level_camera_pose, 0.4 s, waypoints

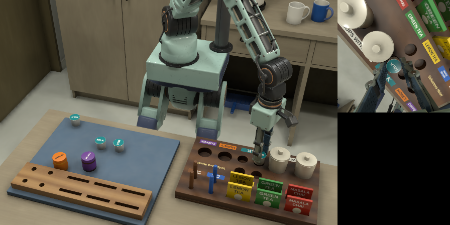R 277 889 954, 0 100 -1, -61 0 -80, 34. Base. Camera 965, 0 61 79, 100 0 0
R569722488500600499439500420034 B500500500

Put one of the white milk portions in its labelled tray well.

R569725488500600499439500420029
